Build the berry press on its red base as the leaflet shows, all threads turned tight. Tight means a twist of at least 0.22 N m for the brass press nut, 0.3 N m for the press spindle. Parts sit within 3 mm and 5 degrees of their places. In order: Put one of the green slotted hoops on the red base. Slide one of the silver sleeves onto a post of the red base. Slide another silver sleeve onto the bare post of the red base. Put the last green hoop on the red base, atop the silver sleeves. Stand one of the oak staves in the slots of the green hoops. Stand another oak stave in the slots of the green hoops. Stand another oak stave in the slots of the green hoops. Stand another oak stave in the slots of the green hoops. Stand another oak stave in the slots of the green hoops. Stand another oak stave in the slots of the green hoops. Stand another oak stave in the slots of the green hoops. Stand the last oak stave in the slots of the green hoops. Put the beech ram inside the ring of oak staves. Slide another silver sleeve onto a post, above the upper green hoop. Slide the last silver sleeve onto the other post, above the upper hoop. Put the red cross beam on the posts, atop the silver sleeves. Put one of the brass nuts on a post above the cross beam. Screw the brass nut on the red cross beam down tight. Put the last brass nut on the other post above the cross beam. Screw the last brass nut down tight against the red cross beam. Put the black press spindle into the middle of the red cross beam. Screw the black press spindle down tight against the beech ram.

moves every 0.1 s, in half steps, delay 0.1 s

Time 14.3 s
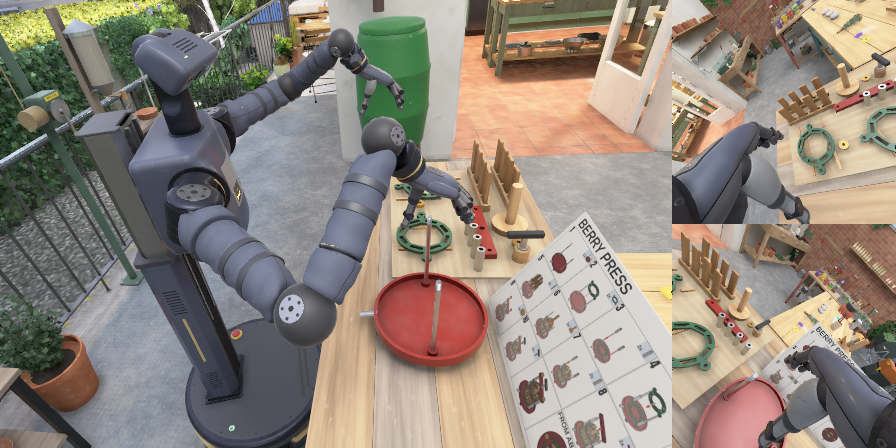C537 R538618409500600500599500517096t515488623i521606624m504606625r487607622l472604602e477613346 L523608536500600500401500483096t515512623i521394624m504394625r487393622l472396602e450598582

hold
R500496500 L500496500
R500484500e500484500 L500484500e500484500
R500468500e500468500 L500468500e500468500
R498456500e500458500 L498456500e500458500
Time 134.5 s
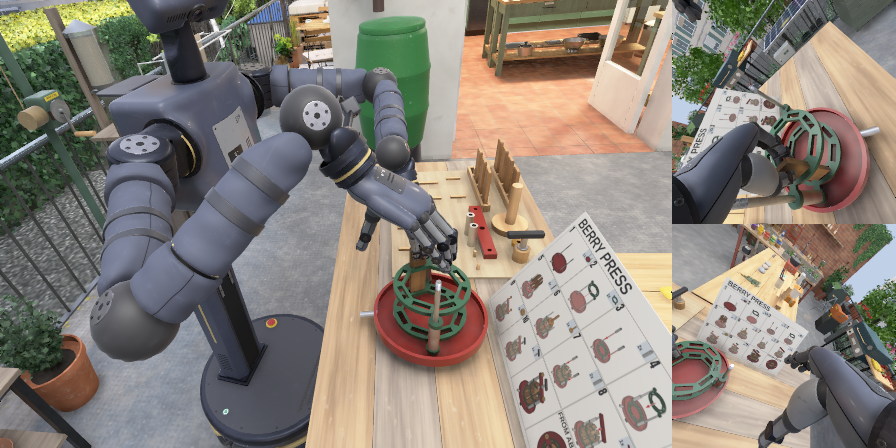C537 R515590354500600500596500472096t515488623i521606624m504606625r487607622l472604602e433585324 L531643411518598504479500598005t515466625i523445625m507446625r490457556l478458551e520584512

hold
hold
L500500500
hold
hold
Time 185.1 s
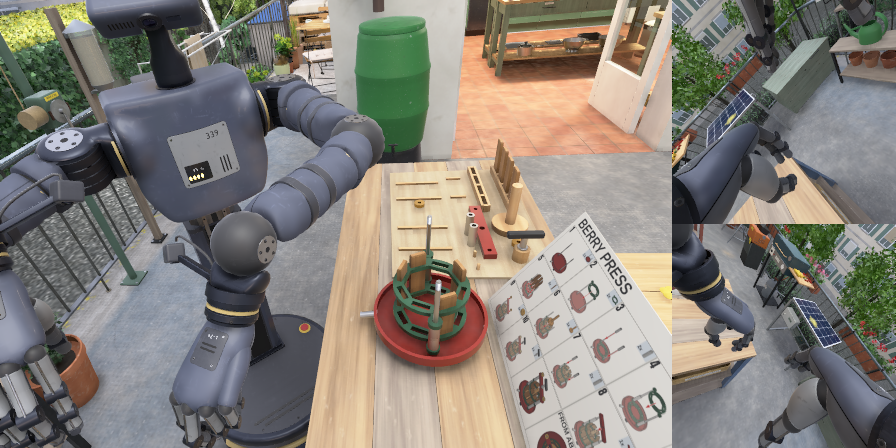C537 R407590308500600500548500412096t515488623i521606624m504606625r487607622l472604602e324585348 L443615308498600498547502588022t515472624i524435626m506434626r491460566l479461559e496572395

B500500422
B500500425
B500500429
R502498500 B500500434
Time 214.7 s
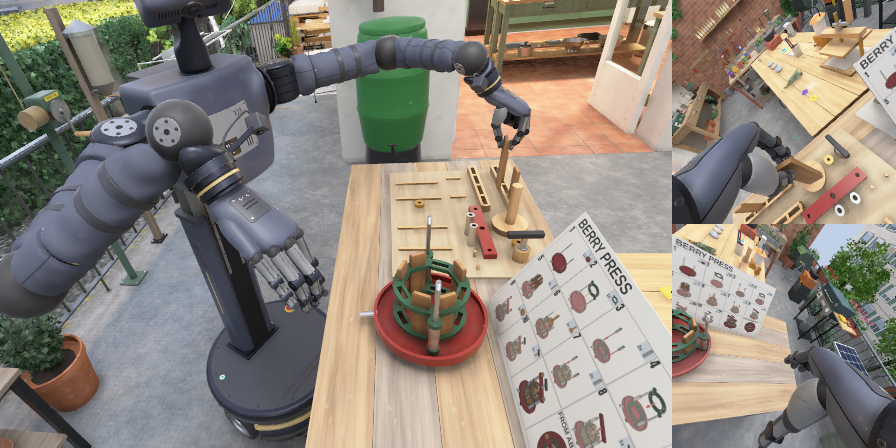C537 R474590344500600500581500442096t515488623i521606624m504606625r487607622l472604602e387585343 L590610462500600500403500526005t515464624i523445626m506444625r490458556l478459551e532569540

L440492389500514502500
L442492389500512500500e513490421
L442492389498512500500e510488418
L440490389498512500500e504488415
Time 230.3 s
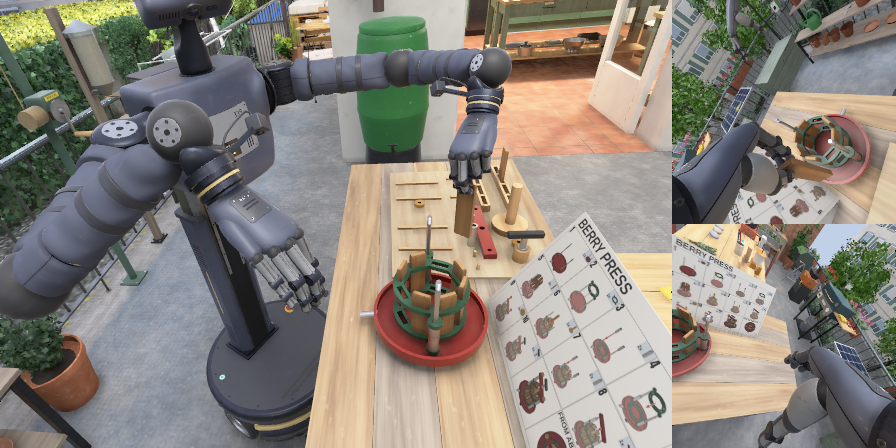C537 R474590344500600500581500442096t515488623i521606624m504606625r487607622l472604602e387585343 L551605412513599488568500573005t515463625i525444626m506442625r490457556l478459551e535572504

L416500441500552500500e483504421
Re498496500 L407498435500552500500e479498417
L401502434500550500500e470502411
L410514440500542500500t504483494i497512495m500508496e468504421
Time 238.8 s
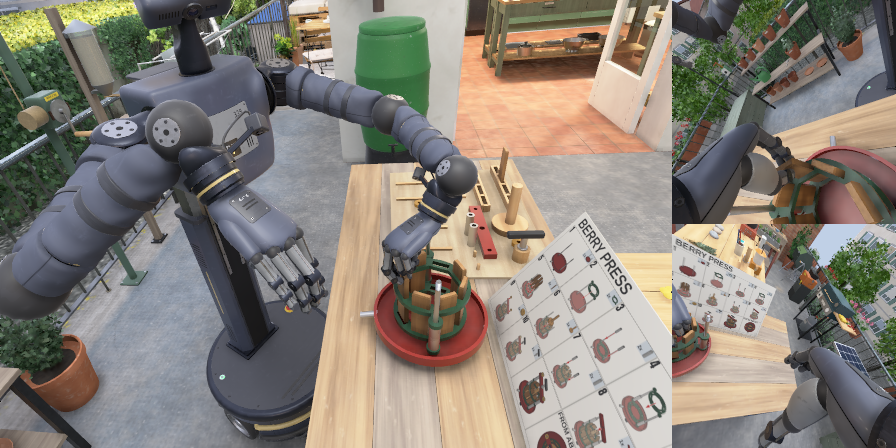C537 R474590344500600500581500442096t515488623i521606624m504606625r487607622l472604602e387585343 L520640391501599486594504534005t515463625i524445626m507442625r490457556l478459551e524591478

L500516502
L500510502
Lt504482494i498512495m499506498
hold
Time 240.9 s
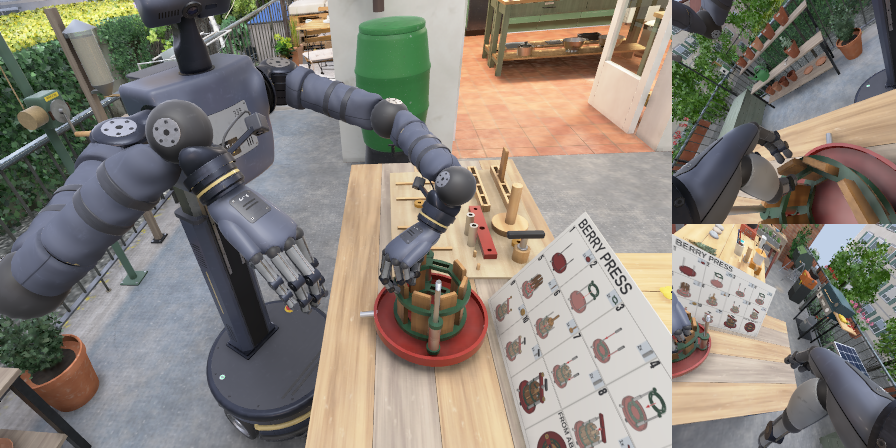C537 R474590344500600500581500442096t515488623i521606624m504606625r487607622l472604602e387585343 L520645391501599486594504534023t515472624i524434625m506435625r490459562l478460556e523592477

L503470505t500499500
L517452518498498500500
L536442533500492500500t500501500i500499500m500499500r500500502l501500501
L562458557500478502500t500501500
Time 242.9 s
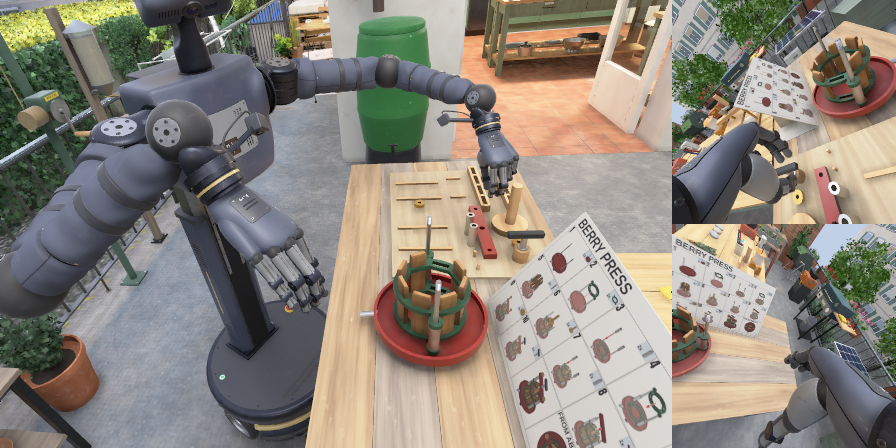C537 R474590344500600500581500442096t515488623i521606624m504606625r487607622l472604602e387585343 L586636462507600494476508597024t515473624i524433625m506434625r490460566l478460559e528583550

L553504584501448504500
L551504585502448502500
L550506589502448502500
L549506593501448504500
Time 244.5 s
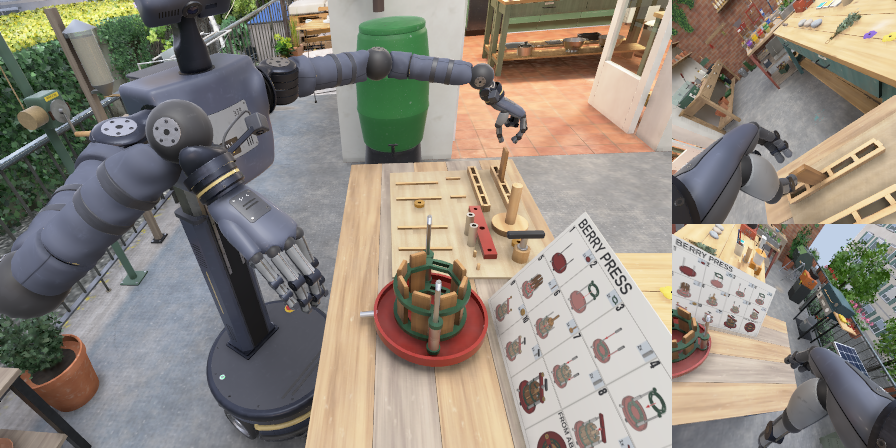C537 R474590344500600500581500442096t515488623i521606624m504606625r487607622l472604602e387585343 L623643538500600500400500510024t515473624i524433625m506434625r490460566l478460559e523582561

hold
hold
hold
hold
L498510500500498500500
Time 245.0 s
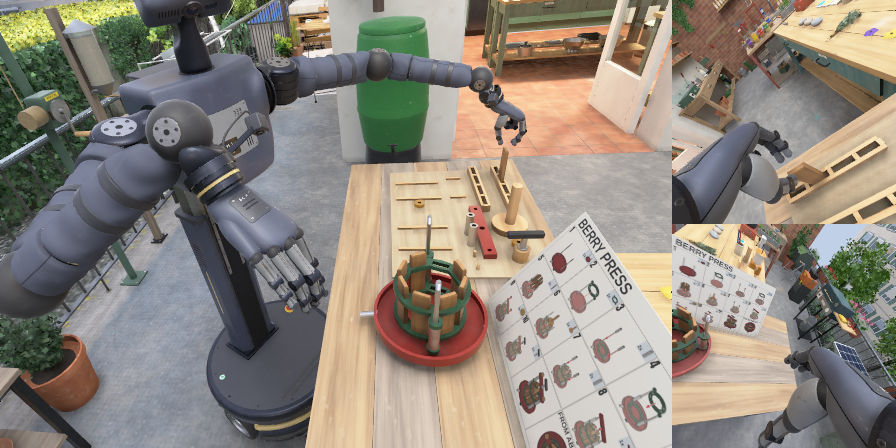C537 R474590344500600500581500442096t515488623i521606624m504606625r487607622l472604602e387585343 L623644538500600500400500510024t515473624i524433625m506434625r490460566l478460559e523582560

L498524498
L498536498
L500542500
L500536500
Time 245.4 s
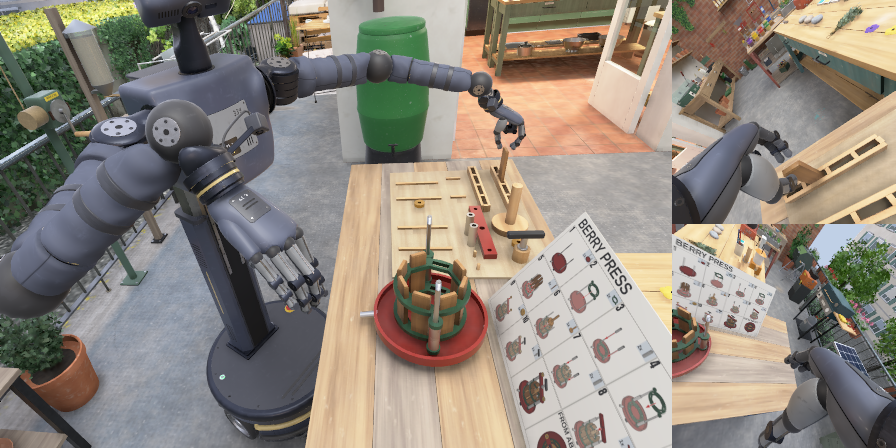C537 R474590344500600500581500442096t515488623i521606624m504606625r487607622l472604602e387585343 L623650537500600500400500509024t515473624i524433625m506434625r490460566l478460559e523585559

L500522500
L500510500
Le500492498
hold
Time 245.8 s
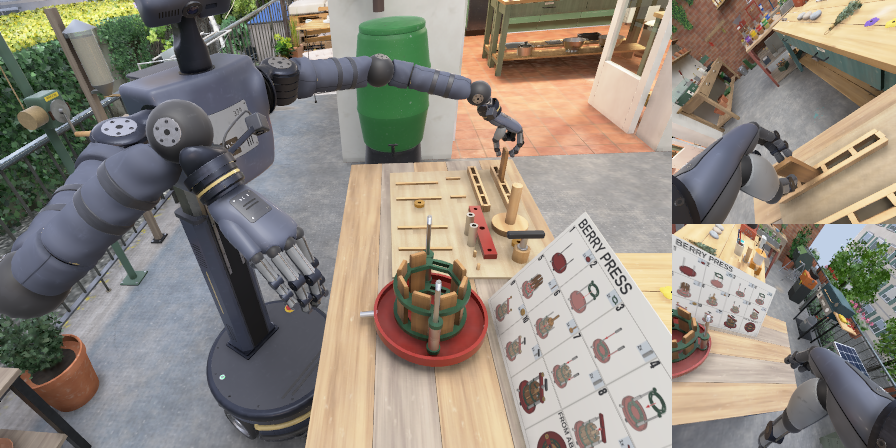C537 R474590344500600500581500442096t515488623i521606624m504606625r487607622l472604602e387585343 L623654537500600500400500509024t515473624i524433625m506434625r490460566l478460559e524585558

Lt500496500i500504500m500504500
Lt500495500m500505500
Li500505500m500505500
Lt500496500i500505500m500505500
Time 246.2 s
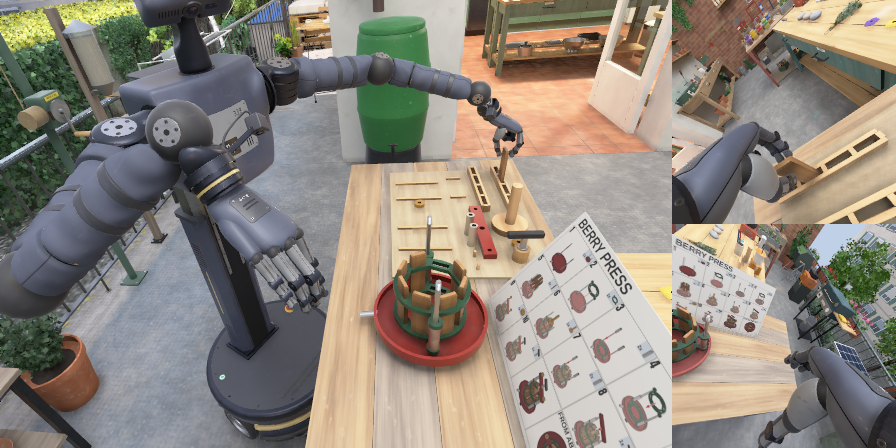C537 R474590344500600500581500442096t515488623i521606624m504606625r487607622l472604602e387585343 L623654537500600500400500509017t515469624i524437625m506437625r490460566l478460559e524585558

Lt500496500i500505500m500505500
Lt500496500i500505500m500505500
Lt500496500i500505500m500505500
Lt500501500i500505500m500503500
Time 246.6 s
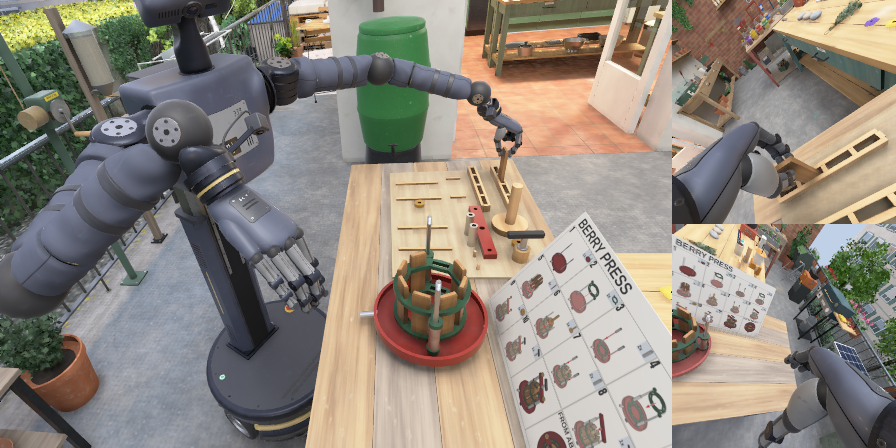C537 R474590344500600500581500442096t515488623i521606624m504606625r487607622l472604602e387585343 L623654537500600500400500509008t515466625i524442626m506443626r490460566l478460559e524585558

Lt500496499i499501499m500502499
Lt501489496i499503498m500504497r500499498l501500499
Lt502482494i498504497m499506496r500500497l501500497
Li499506497
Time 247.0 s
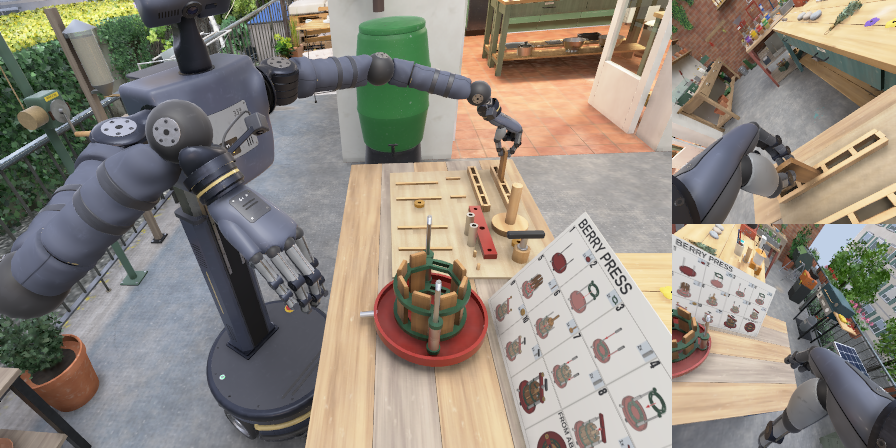C537 R474590344500600500581500442096t515488623i521606624m504606625r487607622l472604602e387585343 L623654538500600500400500509006t515465624i524443625m507444625r490460565l479460559e524585558

Lt501485495i499507498m499507497r500500497
Li499508498r500500497l500500498
Ll500500498
Lr500500497l500499498
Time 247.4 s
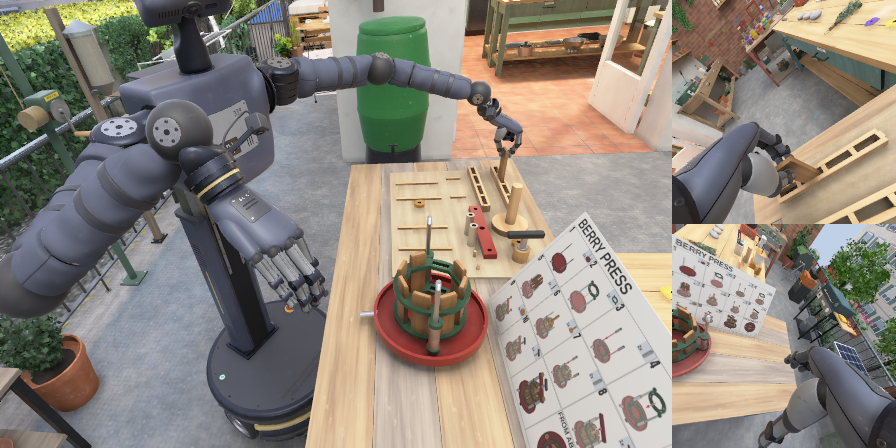C537 R474590344500600500581500442096t515488623i521606624m504606625r487607622l472604602e387585343 L623654538500600500400500509005t515464624i524443625m506444625r491460561l479460556e524585558

hold
L500496500r499500497l500499498
L498484500
L498468500
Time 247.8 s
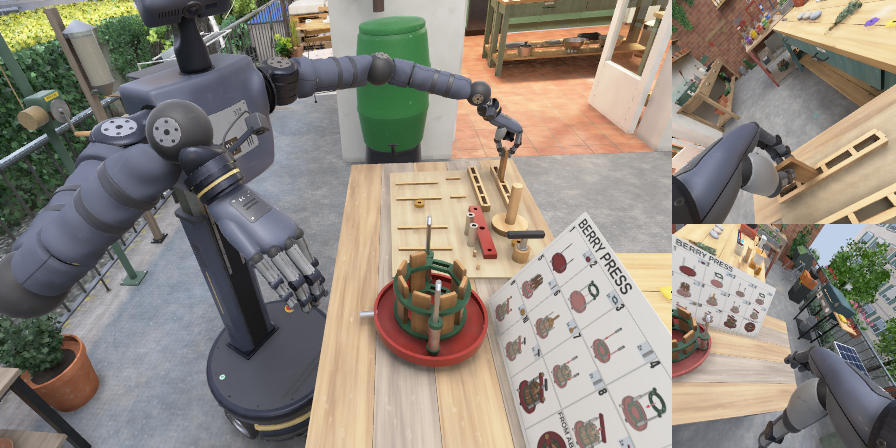C537 R474590344500600500581500442096t515488623i521606624m504606625r487607622l472604602e387585343 L623654537500600500400500509005t515464624i524444625m506444625r490460559l479459553e524584559

L498438498r500499499l500499498
L494414489
L471416458502510500500
L450432423502522500500r500499499
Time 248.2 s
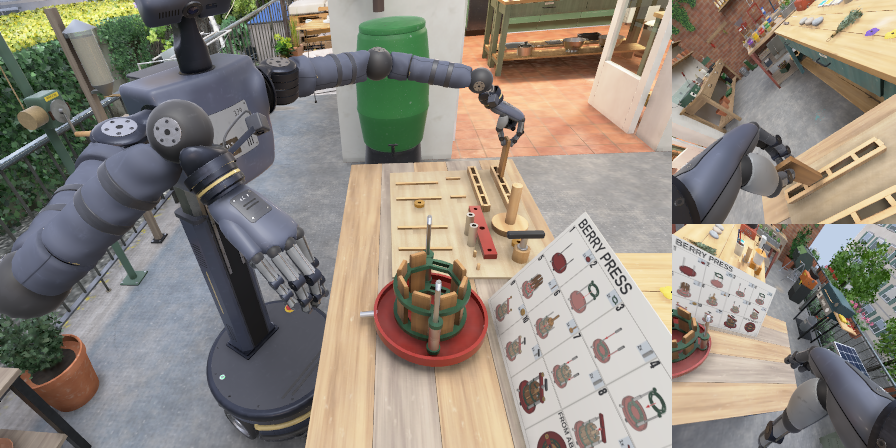C537 R474590344500600500581500442096t515488623i521606624m504606625r487607622l472604602e387585343 L622640535500600500400500510005t515464624i524444625m506444625r490459557l478458551e521579563

L438456400500534500500
L433474391500540502500
L432484389500546502500r500498499
L430486387498550502500e502492500
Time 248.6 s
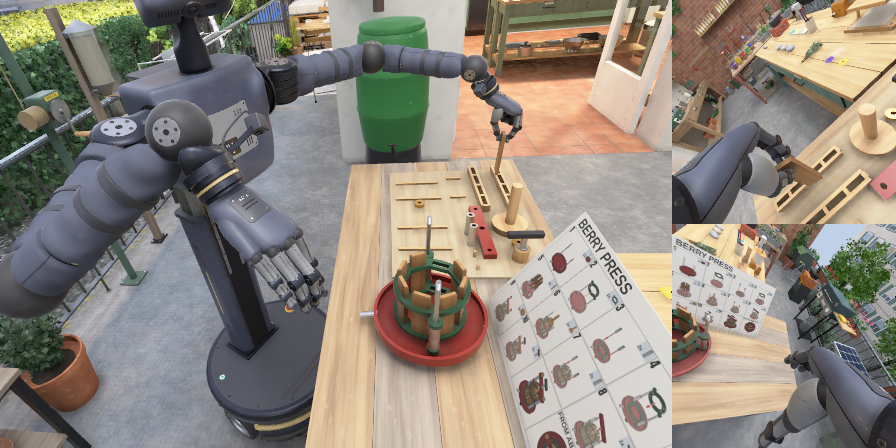C537 R473590344500600500581500442096t515488623i521606624m504606625r487607622l472604602e387585343 L608631514500600501406500535005t515464624i524444625m506444625r490459556l478458551e519578567

L432486389498552502500
L435484394500554500500
L436484398500554500500
L439486403500552502500
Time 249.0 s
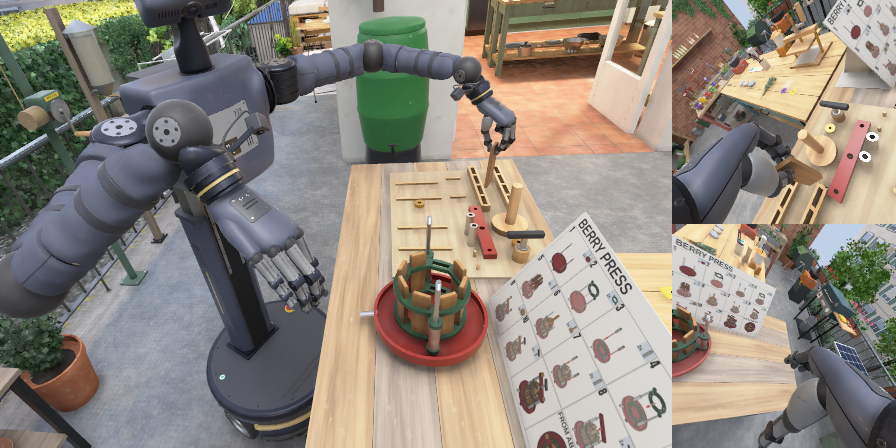C537 R474590344500600500581500442096t515488623i521606624m504606625r487607622l472604602e387585343 L594628491501600501427500568005t515464624i524444625m506444625r490457556l478458551e521577564

L441486403500552502500
L441486405498554502500
L441486405498554502500e528496452
L441486405500552500500
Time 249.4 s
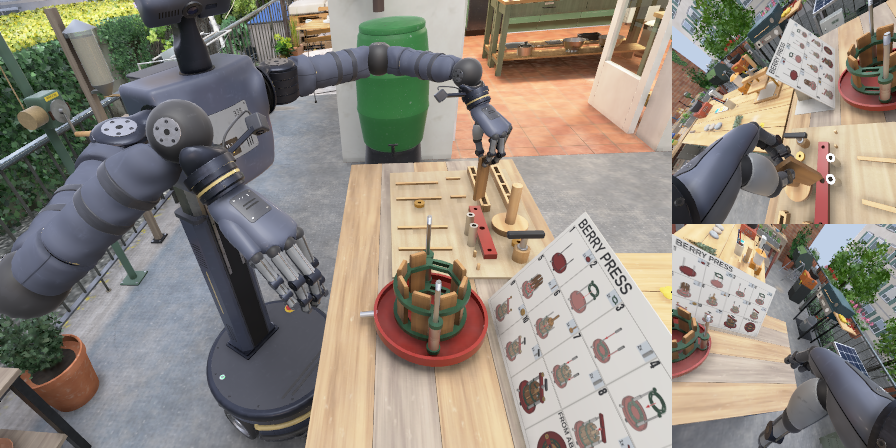C537 R474590344500600500581500442096t515488623i521606624m504606625r487607622l472604602e387585343 L581625470500600500459500591005t515464624i524444625m506444625r490457556l478458551e526577555

L441484403500552500500
L439484403500552500500
L436482398500552500500
L433484393500550502500e526496409
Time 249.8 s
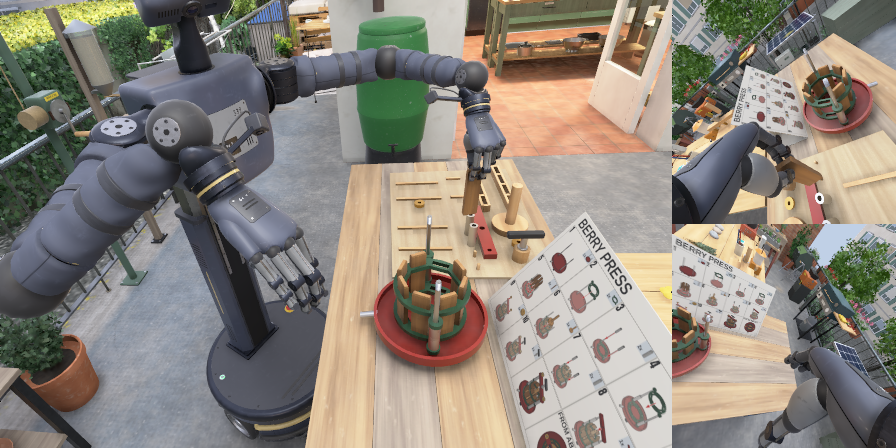C537 R474590344500600500581500442096t515488623i521606624m504606625r487607622l472604602e387585343 L568621449501600500497500600005t515464624i524444625m506444625r490457556l478458551e532578540

L431484391500548502500
L431482391498546500500
L435484396498540500500
L441486405500532500500e502490403
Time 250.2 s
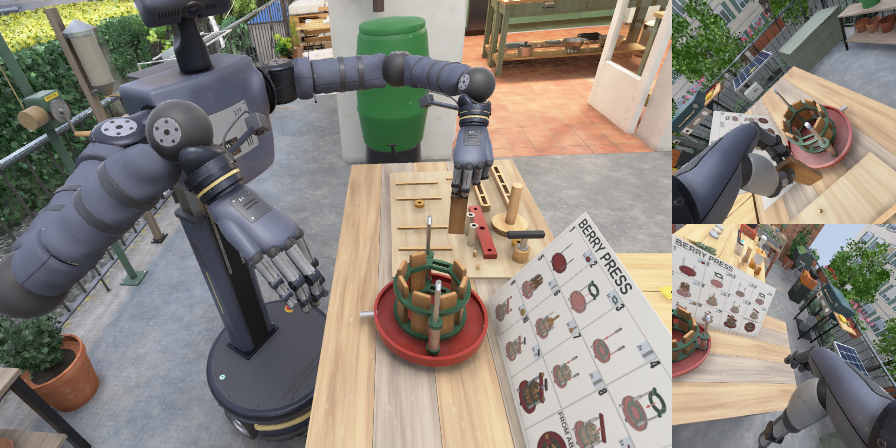C537 R474590344500600500581500442096t515488623i521606624m504606625r487607622l472604602e387585343 L553618425500600500533500594005t515464624i524444625m506444625r490457556l478458551e536578518

Re498500500 L452492421500524500500
L464500442500516500500
L479510470
L492518490498502500500
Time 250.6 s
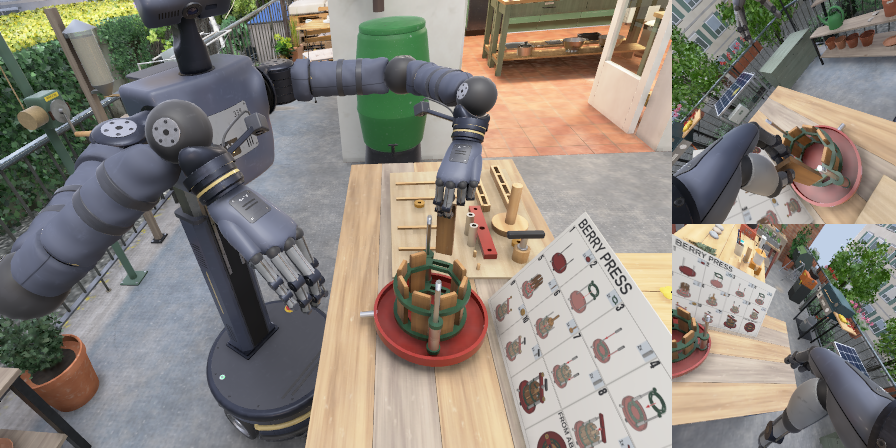C537 R473590344500600500581500442096t515488623i521606624m504606625r487607622l472604602e387585343 L543617410500600500548500588005t515464624i524444625m506444625r490457556l478458551e535576504

L500512500
hold
hold
hold
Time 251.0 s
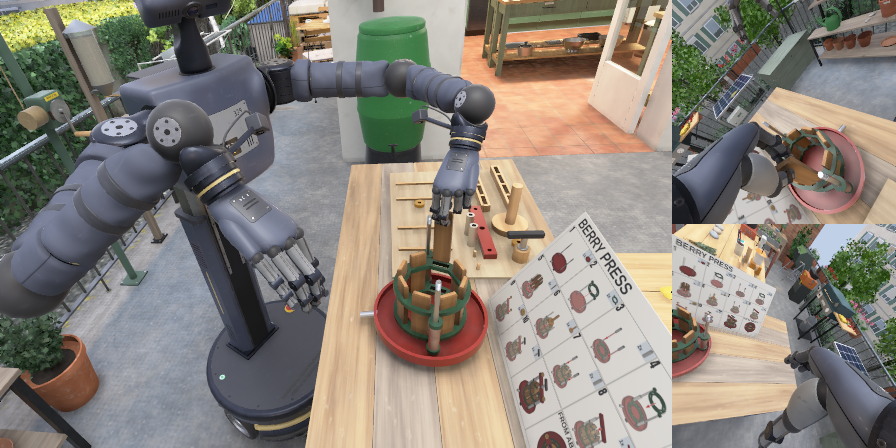C537 R474590344500600500581500442096t515488623i521606624m504606625r487607622l472604602e387585343 L543619409500600499548501588005t515464624i524444625m506444625r490457556l478458551e535577504

hold
hold
L502502500500500502500
L502504500499502504500
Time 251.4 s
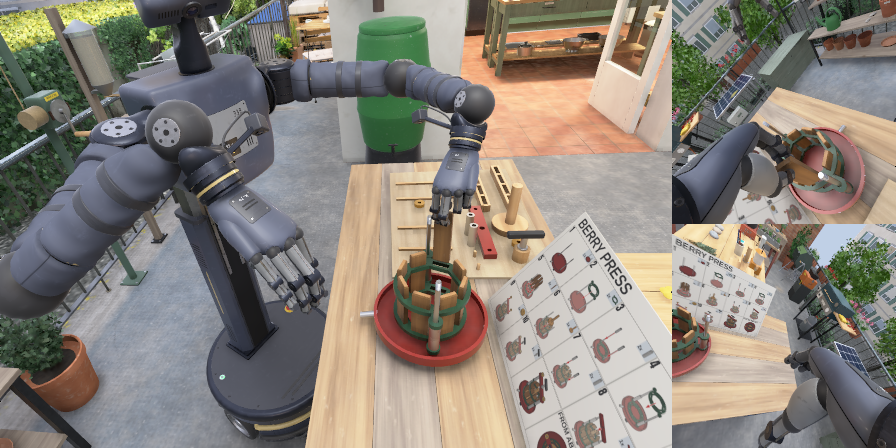C537 R474590344500600500581500442096t515488623i521606624m504606625r487607622l472604602e387585343 L543619409500600499548501588005t515464624i524444625m506444625r490457556l478458551e535577504

L502506498497502504500
hold
L500504500
L500504502500500502500
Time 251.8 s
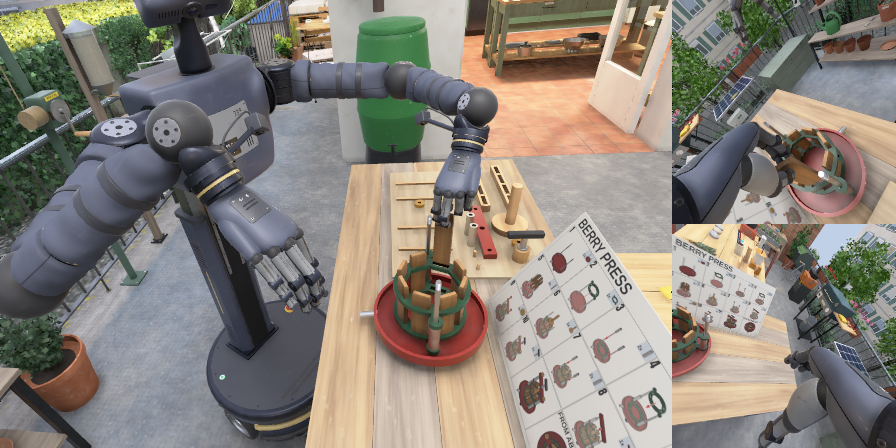C537 R474590344500600500581500442096t515488623i521606624m504606625r487607622l472604602e387585343 L543620409498600498549503587005t515464624i524444625m506444625r490457556l478458551e535579504

L500506502
L500508500
L500514500
L500516500
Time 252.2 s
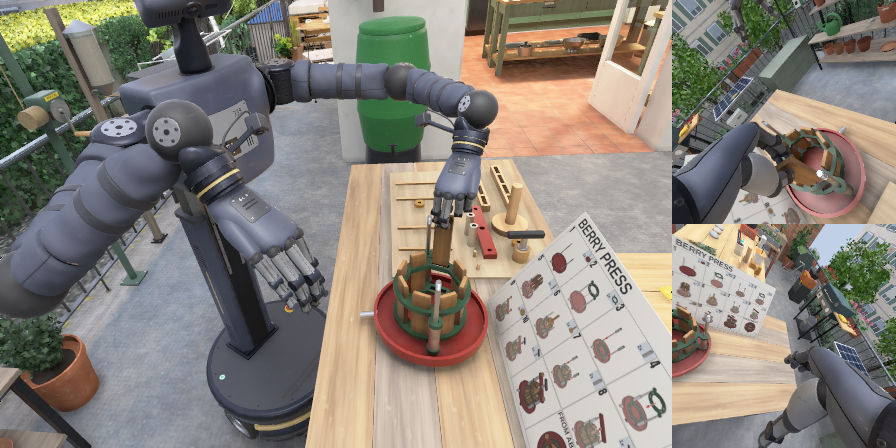C537 R474590344500600500581500442096t515488623i521606624m504606625r487607622l472604602e387585343 L543622409497600498549503587005t515464624i524444625m506444625r490457556l478458551e535580504

L500510500
hold
hold
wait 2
L500512502
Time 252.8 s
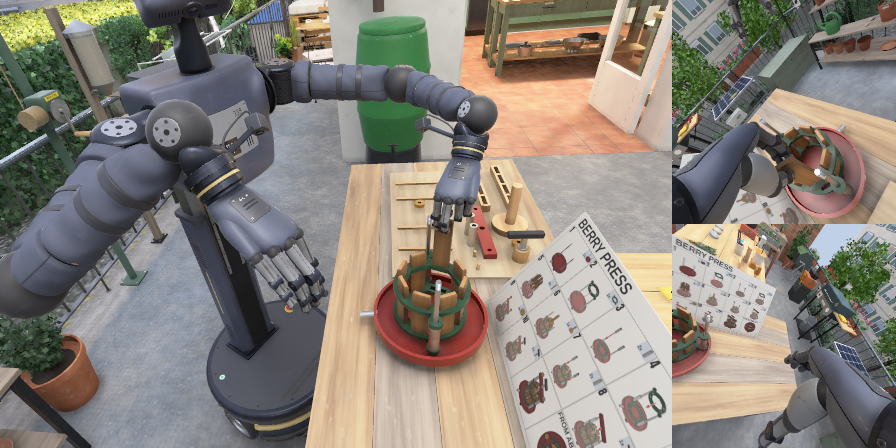C537 R474590344500600500581500442096t515488623i521606624m504606625r487607622l472604602e387585343 L543624409497600498549503587005t515464624i524444625m506444625r490457556l478458551e534581504

L500526502
L500542502
L500552500
L500556500
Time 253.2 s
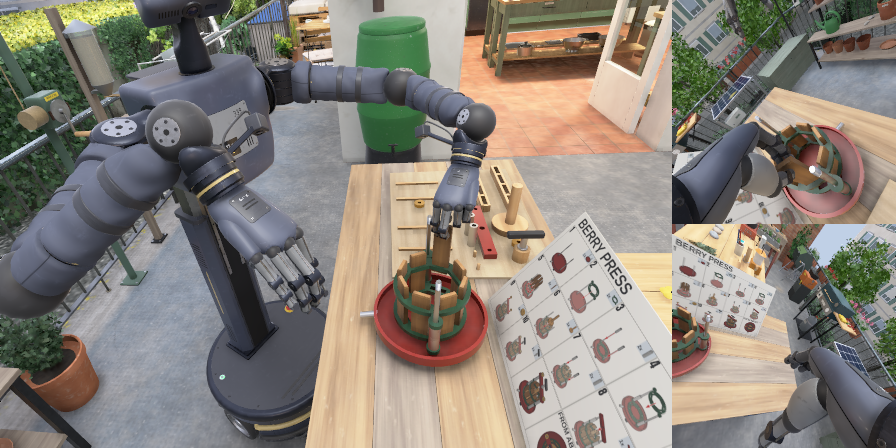C537 R474590344500600500581500442096t515488623i521606624m504606625r487607622l472604602e387585343 L543630409497600498549503587005t515464624i524444625m506444625r490457556l478458551e534585504

L500550500
L500536500i498508497
L500524500
L500512500
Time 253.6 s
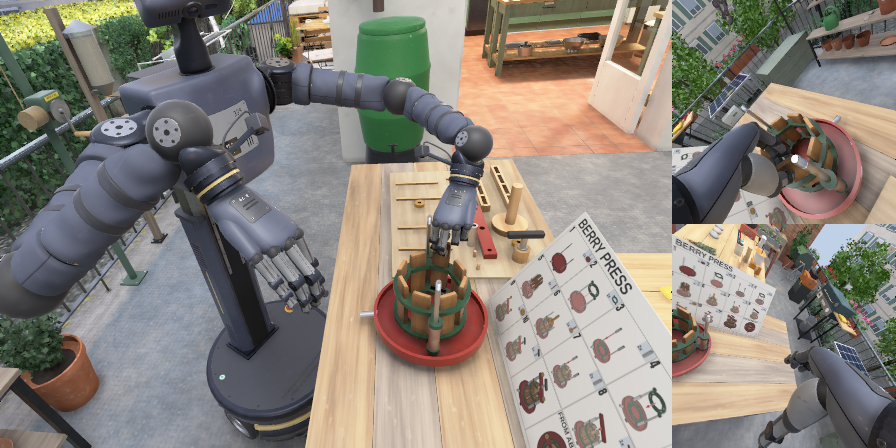C537 R474590344500600500581500442096t515488623i521606624m504606625r487607622l472604602e387585343 L543640409497600498549503587005t515464624i524444625m506444625r490457556l478458551e533590504

L498508500
L498510500
L500512500500502500500
L500514500
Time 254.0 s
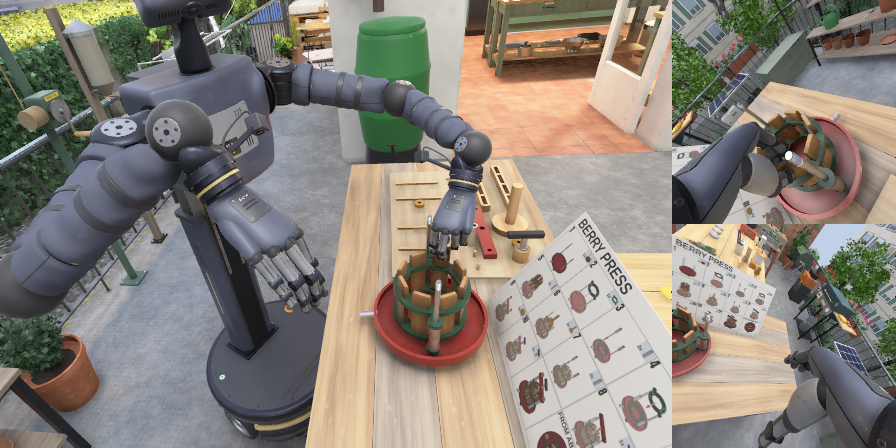C537 R474590344500600500581500442096t515488623i521606624m504606625r487607622l472604602e387585343 L543643409497600498549503587005t515464624i524444625m506444625r490457556l478458551e533591504

L500514500
hold
hold
hold
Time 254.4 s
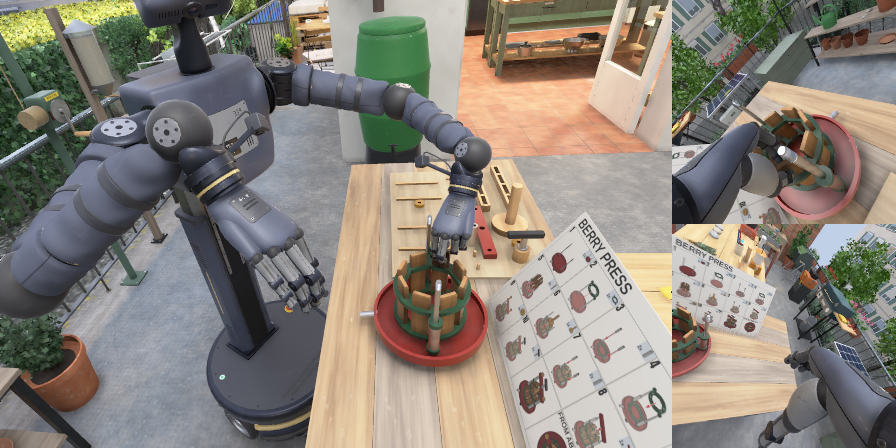C537 R474590344500600500581500442096t515488623i521606624m504606625r487607622l472604602e387585343 L543645409497600498549503587005t515464624i524444625m506444625r490457556l478458551e533592503

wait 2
L500506500
L500512500
L500514500
L500510500t501489497i499506498m500505498
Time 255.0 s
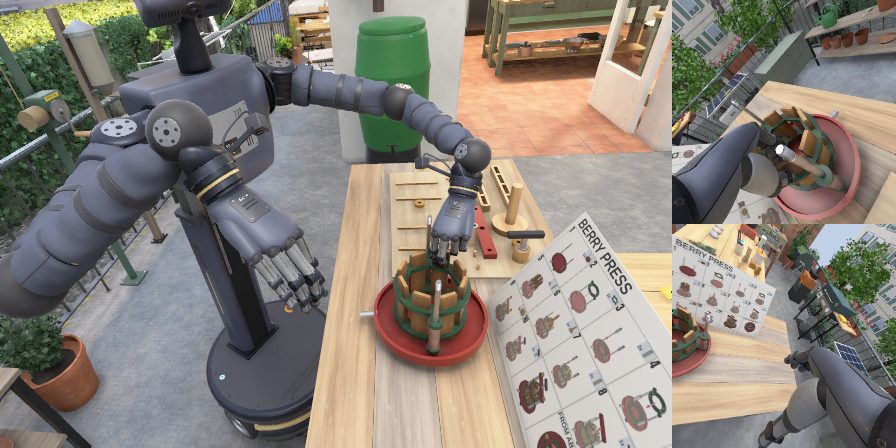C537 R474590344500600500581500442096t515488623i521606624m504606625r487607622l472604602e387585343 L543646409497600498549503587005t515464624i524444625m506444625r490457556l478458551e533593503

L500506502t500496499i500502499m500502499
Lt500501500i500499500m500499500
Lt500502500i500498500m500498500
Lt500503500i500497500m500497500
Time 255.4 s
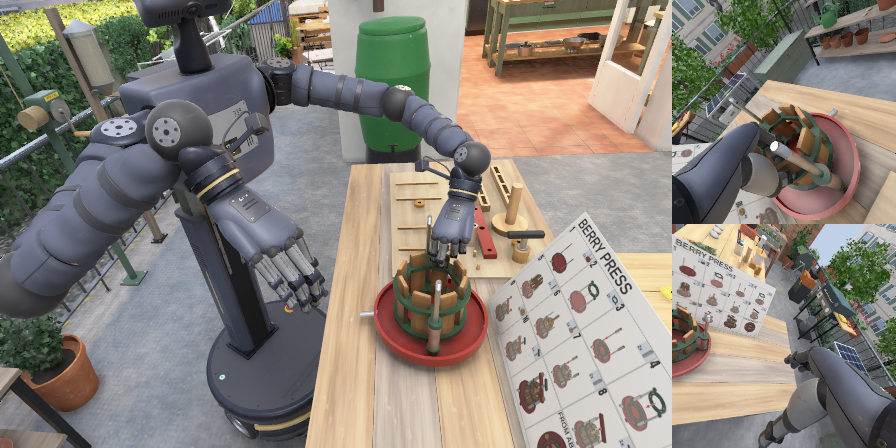C537 R473590344500600500581500442096t515488623i521606624m504606625r487607622l472604602e387585343 L543647409497600498549503587008t515465624i524443625m506443626r490457556l478458551e532593503

Lt500504500i500496500m500496500
Lt500506500i500493500m500493500r500502504l500502504
Lt500504500r500501504l500501503
Lr500502507l501502506
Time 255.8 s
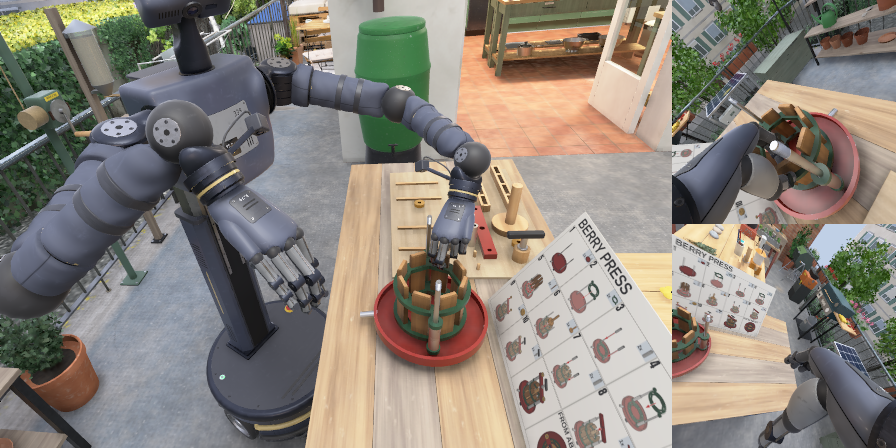C537 R474590344500600500581500442096t515488623i521606624m504606625r487607622l472604602e387585343 L543648409497600498549503587018t515470624i524437625m506437625r490458558l478459553e532593503

Lr500500504l500500503
L500498500r500500504l500500503
L500486500r500500502l500500502e504484501
L500468500r500500502
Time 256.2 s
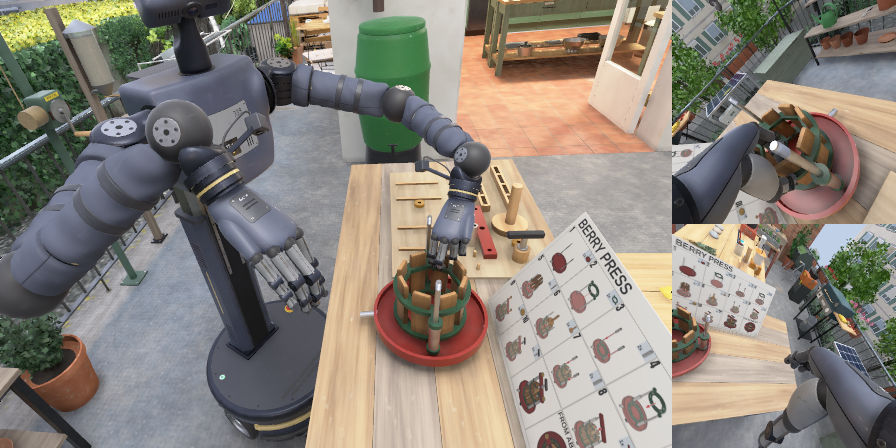C537 R474590344500600500581500442096t515488623i521606624m504606625r487607622l472604602e387585343 L543647409497600498549503587022t515472624i524435625m506435625r490459563l478460557e533592503

L510440510
L523426527500496500500t500504500i500496500m500496500r500501501l501500501
L553446555500484498500t500510500i500490500m500490500r500501501
L578478582500472500500
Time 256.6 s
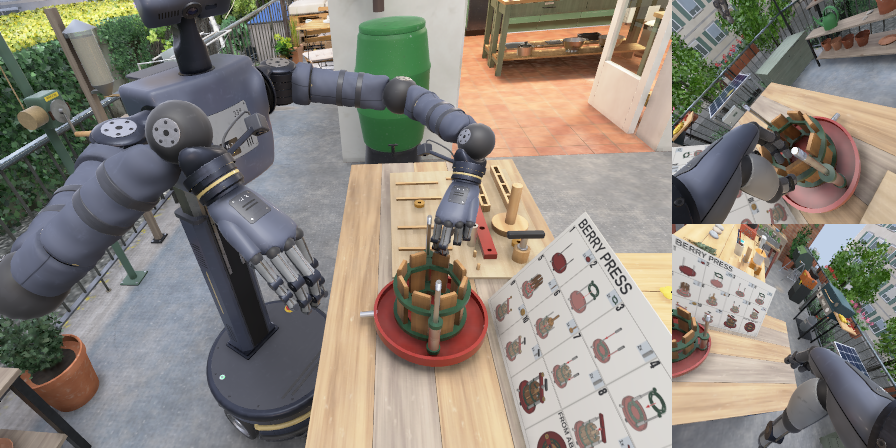C537 R473590344500600500581500442096t515488623i521606624m504606625r487607622l472604602e387585343 L547635413498600498547503588026t514473624i524433625m506433625r490459565l479460559e535586509

L592498595500464500500r500500501l500501501e502490584
L593504597502460500500e499488577
L592506595502456500500e494492574
L592508595502454498500e494496564
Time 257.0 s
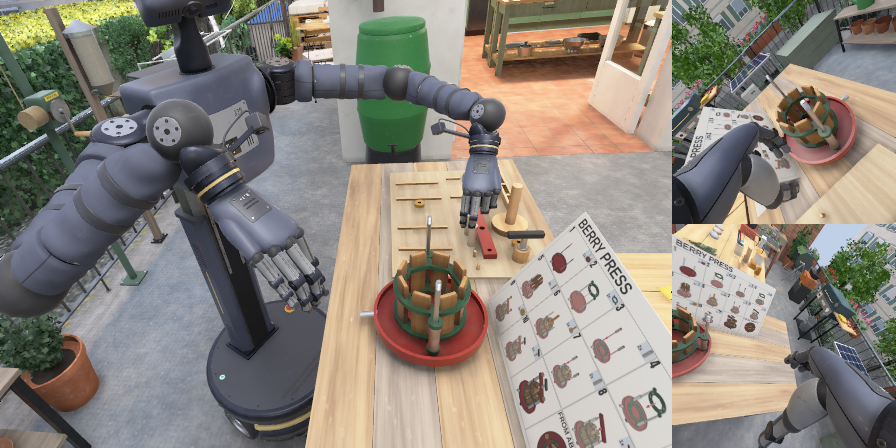C537 R474590344500600500581500442096t515488623i521606624m504606625r487607622l472604602e387585343 L567634433498600498521502598042t514481624i524425625m506425626r490460566l479461560e535585526

L592506595502454498500e491492559
L592506595502454498500
L592506595502456498500
L590506593502458498500
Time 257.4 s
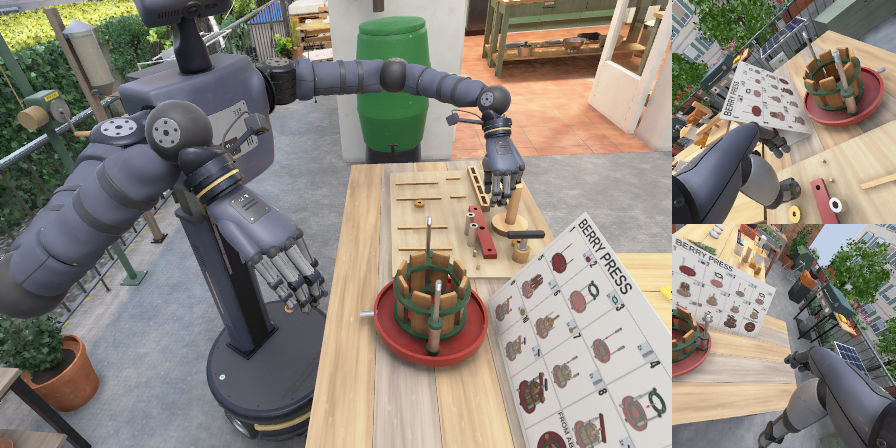C537 R474590344500600500581500442096t515488623i521606624m504606625r487607622l472604602e387585343 L587635454500600499486501599042t514481624i524425625m506425626r490460566l479461560e533584537

L585506588502464498500
L578508582502470498500e502496502
L563510565500480500500
L548512548500486498500
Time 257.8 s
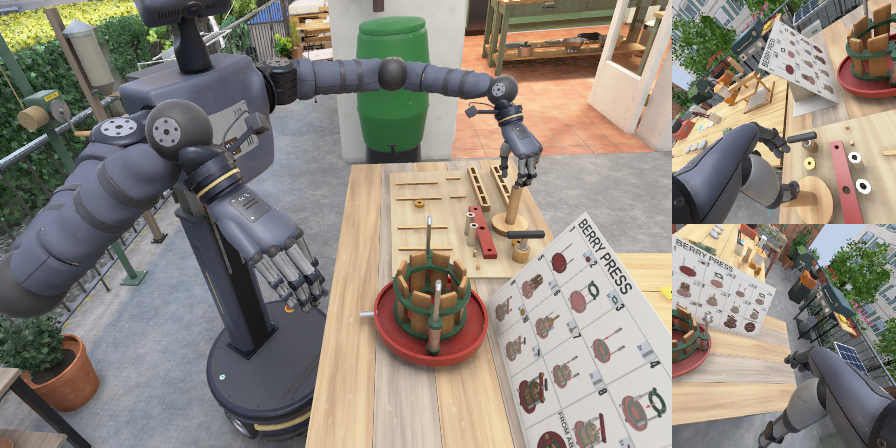C537 R474590344500600500581500442096t515488623i521606624m504606625r487607622l472604602e387584343 L605637473500600500462500592042t514481624i524425625m506425626r490460566l479461560e532584538

L525520527
L510518510
L502512500500500500500
hold
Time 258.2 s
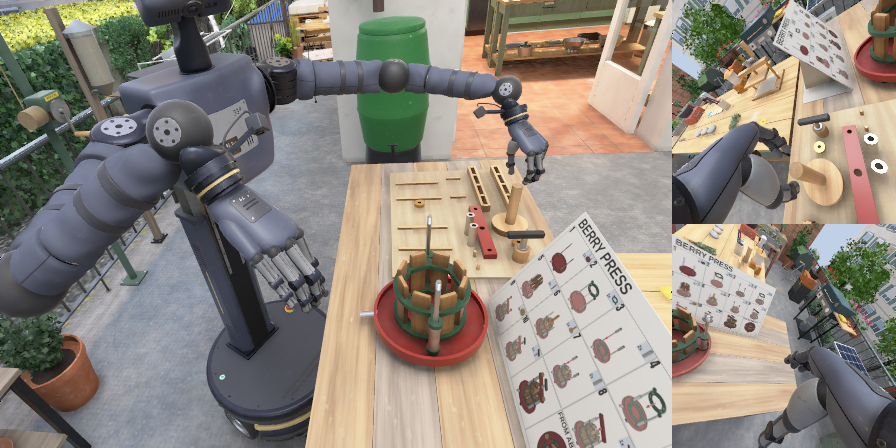C537 R474590344500600500581500442096t515488623i521606624m504606625r487607622l472604602e387584343 L610641478500600500458500591042t514481624i524425625m506425626r490460566l479461560e533585537

hold
hold
hold
L500510500
L500524498
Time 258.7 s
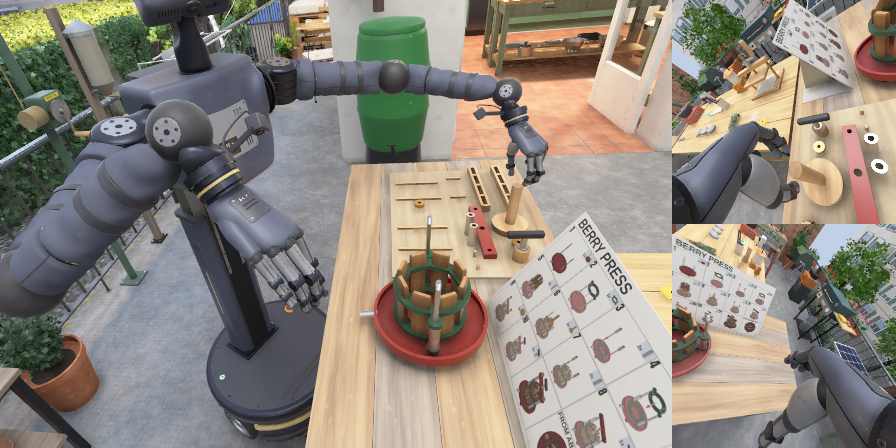C537 R474590344500600500581500442096t515488623i521606624m504606625r487607622l472604602e387584343 L610642478500600500458500591042t514481624i524425625m506425626r490460566l479461560e533586536

L500536498
L500540500
L500534500
L500522500
